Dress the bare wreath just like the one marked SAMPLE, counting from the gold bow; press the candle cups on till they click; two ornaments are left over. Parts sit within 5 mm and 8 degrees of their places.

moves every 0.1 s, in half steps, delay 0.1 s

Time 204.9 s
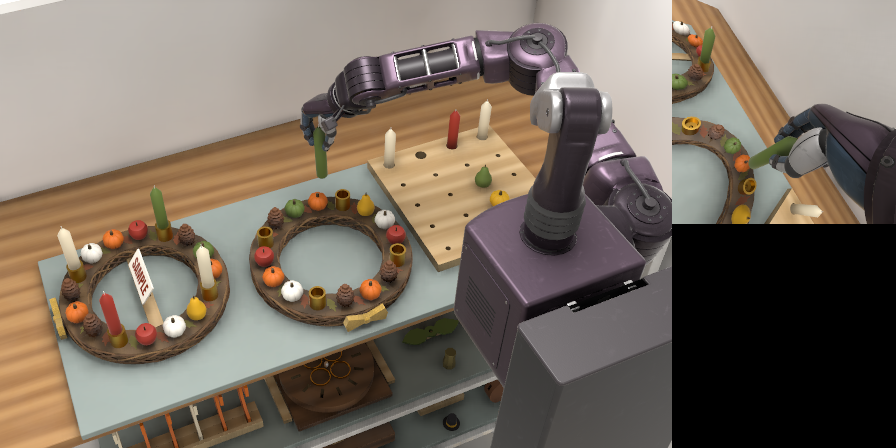C546 R484748542500600500428500570014t513525604i520552605m505553605r491535547l482535543e571693527

R414500425500494502500e418508465
R416510429500494502500e420536467
R424530436500496500500e430568470
R443544451e448572475
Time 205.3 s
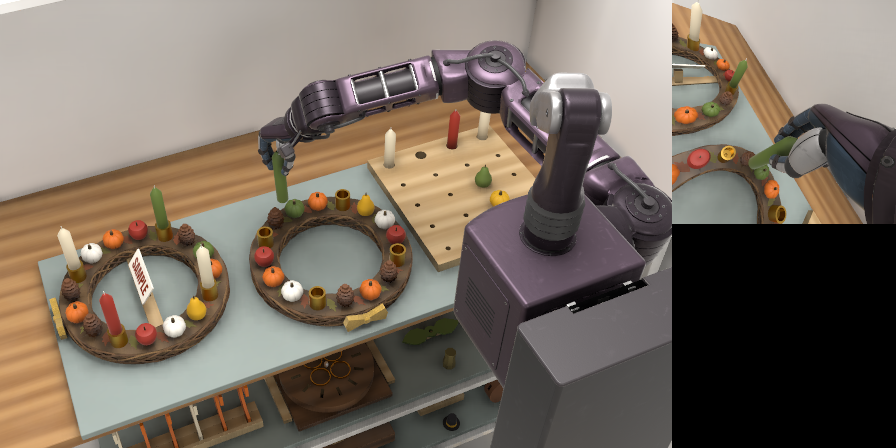C546 R467750527500600500426500567014t513525604i520552605m505553605r491535547l482535543e554696520

R468548472500498502500e469562486
R487540489502498502500e490544495
R498530494e496532500
R500518496e498520498
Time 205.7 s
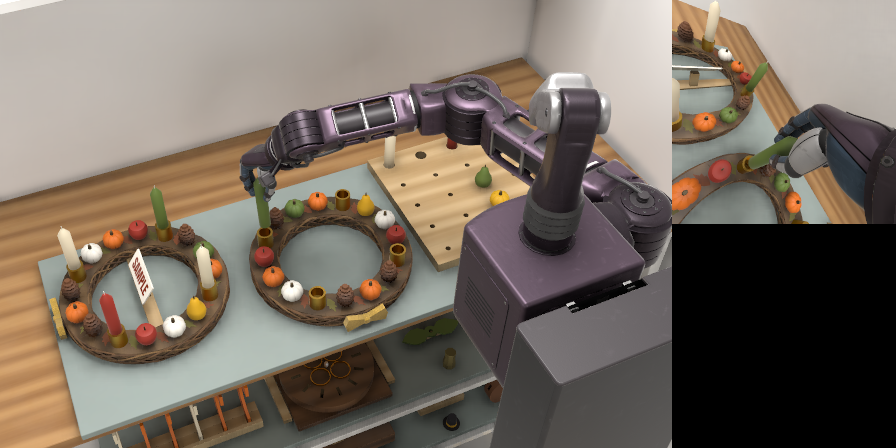C546 R461759522500600500425500566014t513525604i520552605m505553605r491535547l482535543e546709516

Re500512500
hold
R502498500
hold
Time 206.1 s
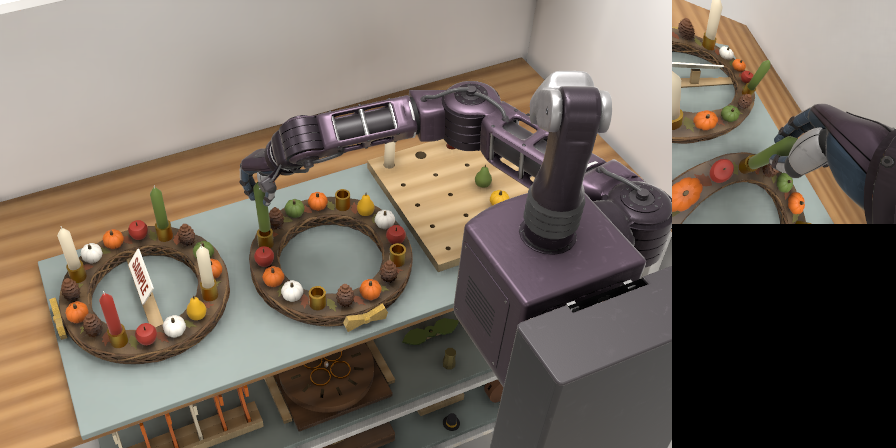C546 R461760522500600500425499566014t513525604i520552605m505553605r491535547l482535543e546712516

hold
hold
hold
Rm500493497r500501500
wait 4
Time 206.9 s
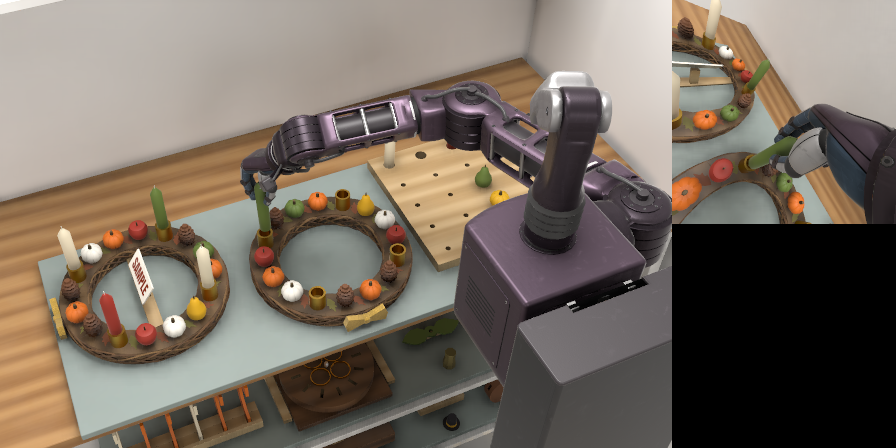C546 R461760522500600500425499566014t513525604i520552605m506553605r491536547l482535543e546712516

R502500498
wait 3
R498508500
R496516502
R496516500
